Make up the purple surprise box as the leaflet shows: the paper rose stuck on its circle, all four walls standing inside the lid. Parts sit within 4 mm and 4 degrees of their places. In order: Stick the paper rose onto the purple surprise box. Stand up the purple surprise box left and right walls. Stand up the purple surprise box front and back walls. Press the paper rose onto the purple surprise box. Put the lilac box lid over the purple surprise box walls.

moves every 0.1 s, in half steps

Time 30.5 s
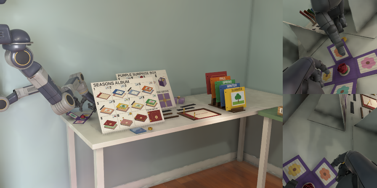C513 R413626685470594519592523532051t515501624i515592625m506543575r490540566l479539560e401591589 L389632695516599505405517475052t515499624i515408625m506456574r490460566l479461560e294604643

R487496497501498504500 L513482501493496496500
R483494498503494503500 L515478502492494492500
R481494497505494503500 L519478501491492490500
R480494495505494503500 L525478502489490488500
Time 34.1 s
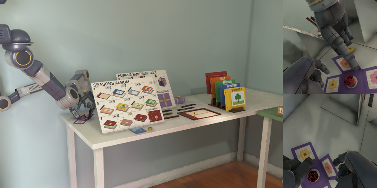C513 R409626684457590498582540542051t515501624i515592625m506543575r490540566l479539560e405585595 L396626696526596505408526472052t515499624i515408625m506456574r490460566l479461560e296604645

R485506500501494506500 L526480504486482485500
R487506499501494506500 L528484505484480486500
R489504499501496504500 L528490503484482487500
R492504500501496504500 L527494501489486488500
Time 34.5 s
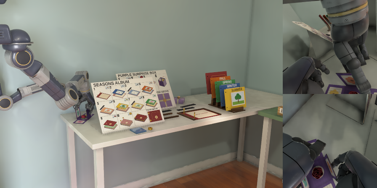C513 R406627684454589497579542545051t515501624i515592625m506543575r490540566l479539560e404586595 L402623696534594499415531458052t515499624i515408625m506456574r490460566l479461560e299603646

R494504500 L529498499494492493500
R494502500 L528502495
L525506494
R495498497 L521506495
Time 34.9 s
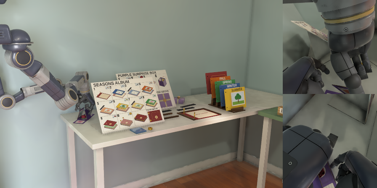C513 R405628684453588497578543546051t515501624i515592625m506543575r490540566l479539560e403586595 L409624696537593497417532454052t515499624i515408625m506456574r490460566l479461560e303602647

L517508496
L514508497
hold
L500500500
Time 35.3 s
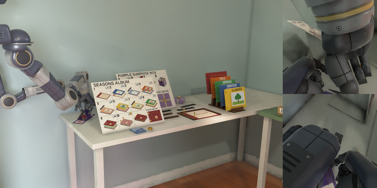C513 R405628684453588497578543546051t515501624i515592625m506543575r490540566l479539560e403587595 L412625696537593498417532454052t515499624i515408625m506456574r490460566l479461560e304601647

hold
hold
R505496497 L485492504503500505500
R511494493 L471488509505502511500
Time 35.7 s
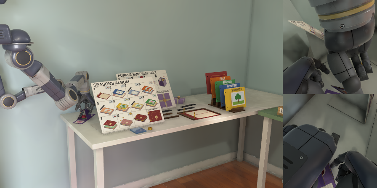C513 R406627683453588497578543546051t515501624i515592625m506543575r490540566l479539560e404587595 L410625696534594499416530455052t515498624i515408625m506456574r490460566l479461560e304601647

R516490492499500496500 L461496510506502515500
R519488493499498494500 L456506507507502519500
R521488495498496490500 L454512508507502519500
R523490492497496486500 L457512509507502519500
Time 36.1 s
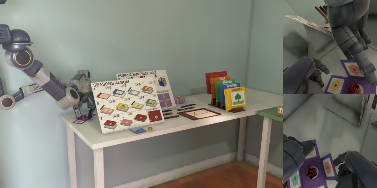C513 R411625682458591495579539547051t515501624i515592625m506543575r490540566l479539560e405585595 L400626699522598503412521457052t515498624i515408625m506456574r490460566l479461560e302602647

R525488492497496486500 L460502506506502517500
R524484490498494486500 L464488505504500515500
R518490489502490483500 L473464501496496509500
R508498490505486478500 L483442496486492503500
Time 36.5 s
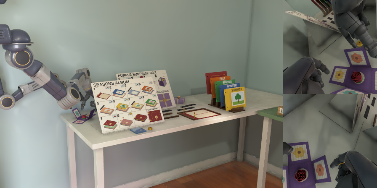C513 R416623680470595493581529552051t515501624i515592625m506543575r490540566l479539560e407585593 L393622700513599503411513456052t515498624i515408625m506456574r490460566l479461560e301602648

R501500487506484476500 L486436493482488503500
R498498486508482473500t500502499i500496497e500514469 L488440493480486503500t501498500i500504497
R497496486510480473500t500506495i500494495 L490450494481486505500t500494494i500506494
R493494487508478473500t500507500i500495501m500500498r500500499l500500499 L495460497481484505500t500494500i500506500m500500499r500500499l500500499
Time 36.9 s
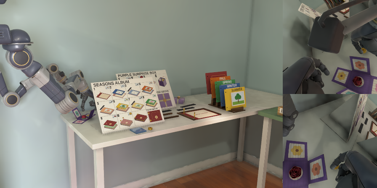C513 R417623677491599496576510564044t515506621i515587622m506543575r490540566l479539560e406588586 L390610698511599490416503445044t515494622i515413621m506456574r490460566l479461560e307600651

R486492487506478474500t500501499i500500499m500500499r499500500l500499500 L500476500481482507500t499500500i500501497m500500501r499500500l500501500
R482490488506478474500t500501498i500500499 L504492501481480507500t500499497i500500499m500500501r499500500l500500501
R479492489507480478500t500504497i500497498m500500499r500500499l500500499 L509510504484480508500t500495496i500503499m500500499r500500499l500500499
R475496490504482483500t500500497i500500497m500500501r501500500l501500500 L515524509485480508500t500500497i500499499m500500499r501500500l500499500
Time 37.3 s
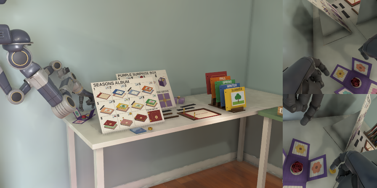C513 R414622675509600501565493576039t516510620i515585621m506543573r490540565l478539559e404592580 L392610698507597478426490434040t515490620i515415621m506456574r490460565l479461559e312596654

R473502490502482485500t498499499 L520538515487478507500t499501498i500499499m500501500
R473508490501484489500t498498499r500500501 L525550518490478509500t500502499m500500501r500500501l500500501
R473518490501486496500 L530556521494478508500
R475526490500488498500t501499499e490510478 L533558523496480507500
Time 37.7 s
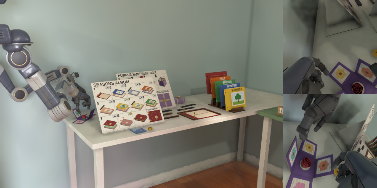C513 R408624673516599503555489583042t514508618i515586619m506543574r490540566l479539560e401595575 L398621703505596471439481423042t515492619i515414620m506456574r490460566l478461560e317593656

R478536487500490502500e488510476 L536560526498480507500
R481544488500492506500t501500500 L538558527500480506500
R485550489498494509500 L536552526500482506500
R489548490498496509500 L531544525501486504500
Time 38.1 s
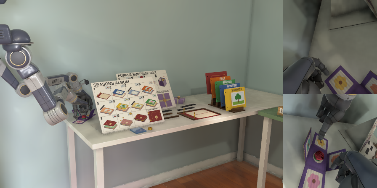C513 R405635671511599503551492586042t515508618i515587619m506543574r490540566l479539560e397598570 L407634709504595470451476416043t515492619i515414620m506456574r490460566l478461560e324587659

R494530493 L518524514502492501500
L503506503
R497498497
hold
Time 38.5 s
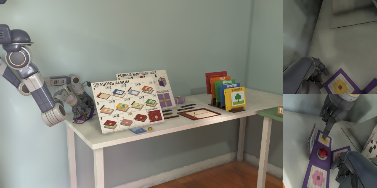C513 R404637671510599503550493586042t515508618i515587619m506543574r490540566l479539560e395599569 L408636710504596471453476415043t515492619i515414620m506456574r490460566l478461560e326585660

hold
hold
R496502501497508497500 L498502500498506500500
R492506502497518495500 L494506501498512500500
R493510504499518494500 L492508502498510500500
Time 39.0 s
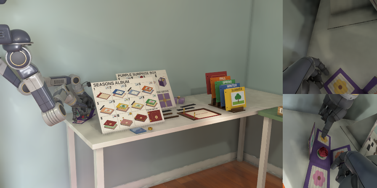C513 R403638671512599501556493583042t515508618i515587619m506543574r490540566l479539560e395599571 L408636710503595470449476417043t515492619i515414620m506456574r490460566l478461560e326585661

R494512501499514494500 L494510500498506500500
R496508499499508496500 L498506499
R498506499 L498506499
R501504504 L497504495
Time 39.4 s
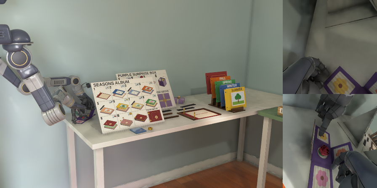C513 R403640671514599499561492579042t515508618i515587619m506543574r490540566l479539560e394599573 L407638710502595469447475419042t515492619i515414619m506456574r490460566l478461560e326584661

R500502508 L495502489
R502502510 L495502487
R502502510500500500500 L495502489
R502502508t501500500 L495502489
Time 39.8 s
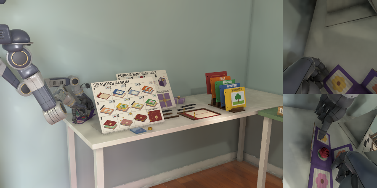C513 R403640673514599498561492579042t514507618i515587619m506543574r490540566l479539560e395598575 L407638709502595470447475419043t515492619i515413619m506456574r490460566l478461560e325586660

R501502506500500500500 L496500491
R501498504497500503500 L498496492
R503496503491502506500 L499492494i500503500
R503494503488502509500 L499488496i500504500
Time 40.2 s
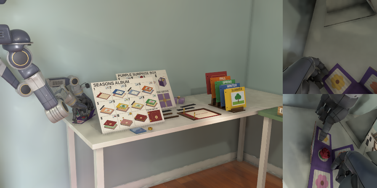C513 R404640674511599495562497579044t514506619i515587619m506543574r490540566l479539560e397597578 L406638708502595470447475419044t515492619i515410619m506456574r490460566l478461560e325587660

R501490504488502509500t502502500 L497486497i500505500
R501484504491502506500 L497484495i501506500
R499480504497502505500 L496480493
R501476506501502506500t502503499e516488513 L494476493498504499500i501507500
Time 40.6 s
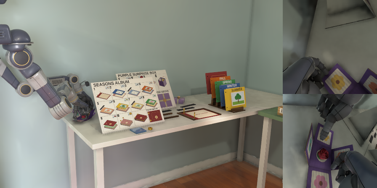C513 R404638674506599488563506578044t515506619i515587619m506543574r490540566l479539560e399594583 L406635707502595470447475419044t515492619i514410619m506456574r490460566l478461560e325587659

R502474510504504509500 L492474492495508497500i501508500
R505472511507508513500t502504499 L491476488497508495500
R503474514508508515500 L490478484496508493500i501509500
R506478515507508513500t502504499 L487482483497508495500
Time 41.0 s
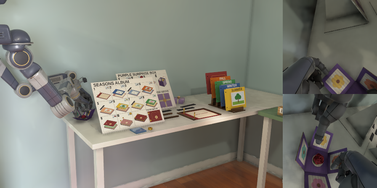C513 R404632676496600491565509575043t514506619i515587619m506543574r490540566l479539560e402593584 L405628705504595468442476422044t515492619i515412619m506456574r490460566l478461560e323589659

R505482513507506511500t502504499 L487488483499508496500
R501496504502502501500 L494504493498502500500i501509500
R495512495498496492500 L501518504497498505500
R493520489495494487500 L504526509498494509500
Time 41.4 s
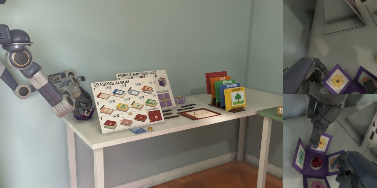C513 R405631677494600492566510575043t514507618i515587619m506543574r490540566l479539560e402592584 L405627705505595468441477423043t515492619i515413619m506456574r490460566l478461560e322589658

R495522489494494485500 L506528509499494511500
R495520487495494487500t503504499 L506524509500494508500
R494516485497494488500 L504520509501494506500
R494510483 L505514511
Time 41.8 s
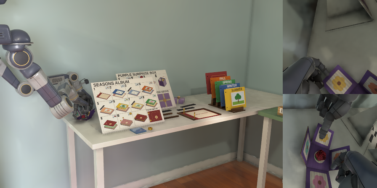C513 R404636674504599488563507577041t516509618i515587619m506543574r490540566l479539560e400594582 L406632708502595469446475420041t515492619i515416619m506456574r490460566l478461560e325586660

R496504485501498496500t501502500 L502506510500498502500i501505499
R496500491 L502500508
Rt499498501 Li499496500
Rt498497500 Li499493501
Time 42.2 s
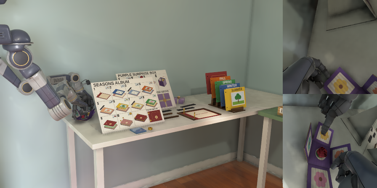C513 R403636672506599488562505578040t517510618i515587619m506543574r490540566l479539560e399595580 L407633710501595469447474419039t515492619i516420619m506456574r490460566l478461560e326584661

Rt498497500
R500498498502500500500t499497503i500503505 Lt500502503i500494505
R500496494514496498500t497494506i500503506 L495498497502498500500t498506506i500495506
R502492491530494494500t500495506i500503505e472524439 L492500494503498497500t500504505i500495504
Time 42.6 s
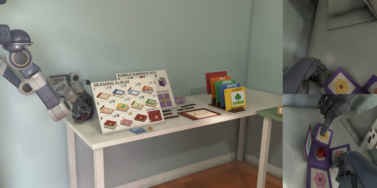C513 R404636672507600493562502579047t514505621i515590624m506543574r490540566l479539560e398597577 L407633710502595469447475419047t514495622i515410624m506456574r490460566l478461560e326585661

R499494490535494493500t499497503i500502502 L494506491505498497500t502503502
R496498493533494493500t503499501 L496510491t503501500
R497500503522496496500t502499500 L495508489502500500500
R501498512t501499500 L497500488t499501500
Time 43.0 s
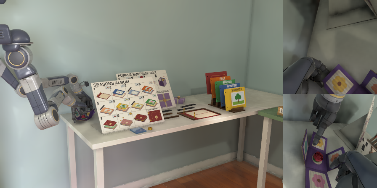C513 R404635672510598516558481579051t516501625i515592626m506543574r490540566l479539560e388602565 L406635708503596472448478418051t517498624i515408625m506456574r490460566l478461560e324588659

R505490513504502499500t499500500 L495490487498506500500
R507480511506508500500 L493480487494512501500
R505474513509510502500 L490474484494514501500
R506474517511510501500 L488472478494516501500
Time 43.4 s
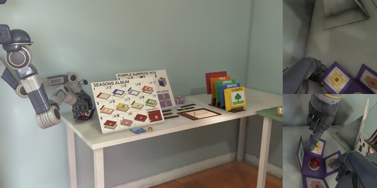C513 R405632675511597520562478576052t515501624i515592626m506543574r490540566l479539560e389601567 L405631705501595469442475422052t515499624i515407625m506456574r490460566l478461560e323588659

R510476522513510501500 L485476473492516502500
R513478528513512501500 L484478471490516502500
R512482532513512501500 L484484471491518504500
R510488531513512501500 L486488470493518504500
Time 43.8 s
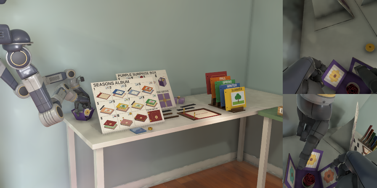C513 R408627681511596526567473569052t515501624i515592626m506543574r490540566l479539560e392600572 L402627700495593464435470430052t515499624i515407625m506456574r490460566l478461560e322589658

R508492525512512499500 L487492474493518504500
R507496519510510499500 L488494478493516504500i501501501
R506498517510510499500t501501500 L491498480493516504500
R508500516510510499500 L491500482494514501500
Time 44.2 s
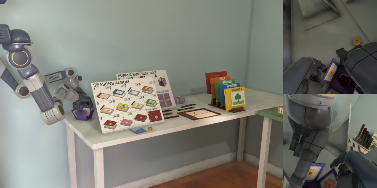C513 R410626687514593534573467559052t515501624i515592626m506543574r490540566l479539560e392599576 L399626694487591460426464443052t515499624i515407626m506456574r490460566l478461560e322589659

R506502517506506500500 L491502482496508501500i500502500
R504504515504504499500 L493504481498504500500
R502502510502502500500t500501500 L495504487
R499500502
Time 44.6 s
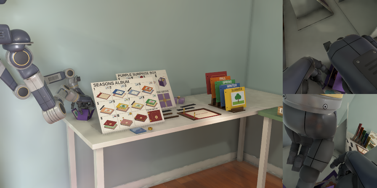C513 R412627690515592537576465556051t515501624i515592626m506543574r490540566l479539560e393599578 L398627691485590459424463446052t515499624i515409626m506456574r490460566l478461560e321590657

hold
hold
R495496487498494499500e505500486 L502496510500498502500
R491494473496488499500e499506471 L505494521503494503500i499500500
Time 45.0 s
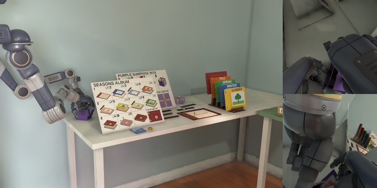C513 R411627689515592536574465557051t515502624i515592626m506543574r490540566l479539560e393599577 L398626691484590459425462446051t515499624i515409626m506456574r490460566l478461560e322589658

R490498468496486499500e491510463 L507494527507490502500
R487500466496482499500 L509496529511486503500i500499500
R487502466496482499500 L511500528514482505500
R489502466496484499500t500499500 L511502526516480504500
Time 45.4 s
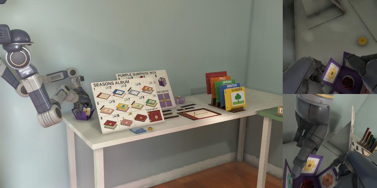C513 R409627682511593535566467567051t515502624i515592626m506543574r490540566l479539560e389601568 L400626698485592464432464436052t515499624i515408626m506456574r490460566l478461560e324587660

R489494464496488499500 L509492527513482503500
R489484464 L508480525509488502500
R490472469498498500500 L504466517504494501500
R494468475e495502487 L501460510
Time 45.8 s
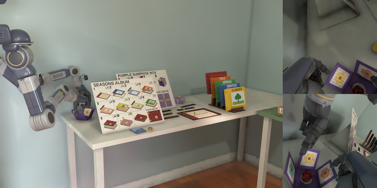C513 R407623675510594534562468571052t515501624i515592626m506543574r490540566l479539560e383603562 L402622704487594469439468427052t515499624i515408626m506456574r490460566l478461560e327584661

R496480485e502500493 L499472504
L498490499
R498498499
hold
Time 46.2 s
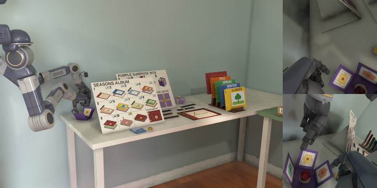C513 R406621673509594533562468572052t515501624i515592626m506543574r490540566l479539560e383604561 L402619704487594469439468427052t515499624i515408626m506456574r490460566l478461560e328583662

hold
Lt500501500i500498500
Lt500505501i500493500
Lt500510500i500489499
Lt500511499i500490498
hold
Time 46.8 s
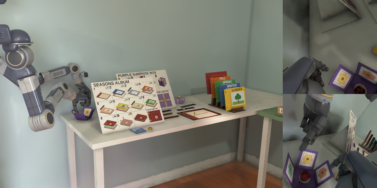C513 R406621673509594533562468572052t515501624i515592626m506543574r490540566l479539560e383604561 L402619704487594469439468427067t515509624i515397624m506456574r490460566l478461560e328583662

hold
hold
Lt500501500
hold
Rt500499500i500502500
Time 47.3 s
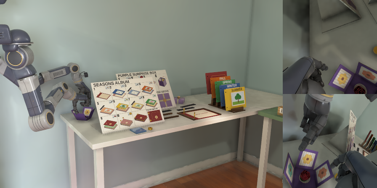C513 R406621673509594533562468572052t515501624i515592626m506543574r490540566l479539560e383604561 L402619704487594469439468427072t515512623i515395624m506456574r490460566l478461560e328583662

Rt500495500i500507500
Rt500490500i500511499
Rt500489499i500510498
hold
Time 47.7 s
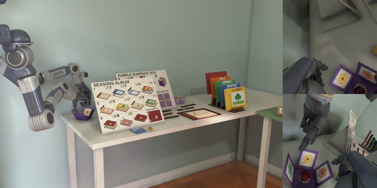C513 R406621673509594533562468572067t515491624i515604624m506543574r490540566l479539560e383604561 L402619704487594469439468427072t515512623i515395624m506456574r490460566l478461560e328583662

hold
hold
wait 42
R491498488501502498500 L498498499502500500500t500493502i500505502
R484498477501504498500 L498498499504502499500t500487501i500511501
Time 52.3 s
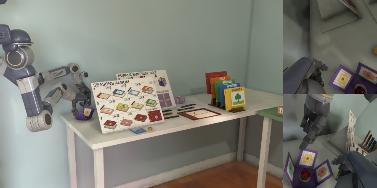C513 R406621672510594533562468571070t515488623i515604624m506543574r490540566l479539560e381604560 L402619704487594470439468427070t515511623i515396624m506456574r490460566l478461560e328583662

R481498474501504498500 L499498496t500487501i500511501
R481496474500506498500e449506486 L499498496504502499500t500490500i500512500
R482494471500506498500e496498478 L499500494506504499500i500512500
R485496465500506498500e546490463 L499502494510506498500t500496498i500512500
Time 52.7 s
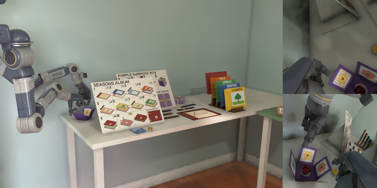C513 R402620666513593534565466568070t515488623i515604624m506543574r490540566l479539560e371605557 L402619703487596474437472428045t515496625i515415625m506456574r490460566l478461560e327584661

R485500456500506498500e565482456 L500502492511508495500t500491500i500511500
R484500454500506498500e556480461 L499500488513510495500t500489500i500505500
R488498452498508500500e542480464 L497500488515512494500t500499500i500501500
R491498451496506501500 L497502486517514494500t500495499i500507499m500500499r500500499l501500499
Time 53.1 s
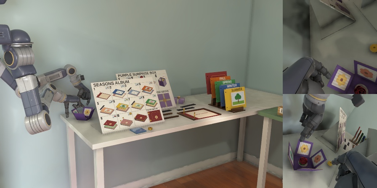C513 R399619656516593532569466564070t515488623i515604624m506543574r490540566l479539560e384601547 L403620702489598486430482431034t515488625i515422625m506456574r490460566l478461560e323588658

R497496449494506501500 L496504485517514494500t500497500i500502500m501500500r500500499l501500500
R501496448495506503500 L498506484519512495500t500496500m500500501r499500500
R505496445493504504500 L498506484517512496500t500497500i500502500m500500501r500500501
R508494444493502504500e550460462 L498508484513510495500t501491499i501509499m500500497r500500498l500500498
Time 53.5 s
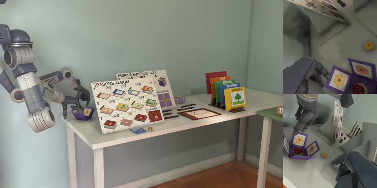C513 R400619644515595528572470563070t515488623i515604624m506543574r490540566l479539560e392595538 L403621699493600500423494436027t515483624i515426625m506456575r490460566l479461560e318593655

R513492445491502506500e548456463 L498510484507506496500t500499500i500499500m500500499r501500500l500501500
R515490447489502507500e534458462 L500514484l500500501
R517486446489502507500e540450463 L500516485m500500502r500500501l500500501
R520484447489500507500e542446464 L499518488t500501500
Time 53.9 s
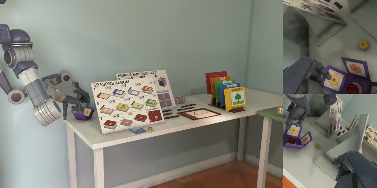C513 R404616631510597521574478564070t515488623i515604624m506543574r490540566l479539560e402584530 L403625696494600502422496438027t515483624i515424625m506457574r491460566l479461560e315595653

R521484451489500507500e528452464 L499518488502500500500
R519482454487500507500 L499520488
R518480456487498507500 L499520488
R518478458487496507500 L499520490
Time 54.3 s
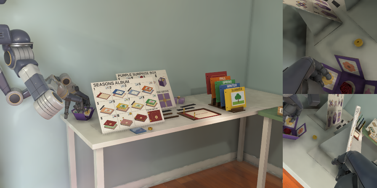C513 R409613621504599512574489566070t515488623i515604624m506543574r490540566l479539560e406574521 L403629693494600503422497438027t515482624i515424625m506456575r490460566l479461560e314597651

R517478463489498507500 L499520490
R514478467489498507500 L499520490
R511482477491498506500 L500520492
L500518492
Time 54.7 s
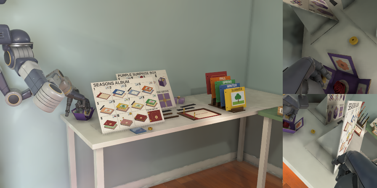C513 R412609615499600506573497568070t515488623i515604624m506543574r490540566l479539560e408565516 L404634691494600503422497438027t515482624i515424625m506456575r490460566l479461560e313597650

L498516492
L499514494
L499512496
L499508496
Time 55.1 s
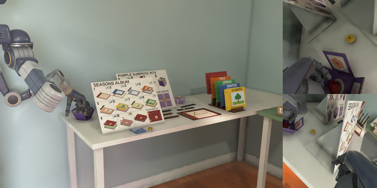C513 R412609615499600505573497568070t515488623i515604624m506543574r490540566l479539560e408565516 L404637690494600503422497438027t515482624i515424625m506456575r490460566l479461560e312598649

L499506496
hold
hold
R498498499
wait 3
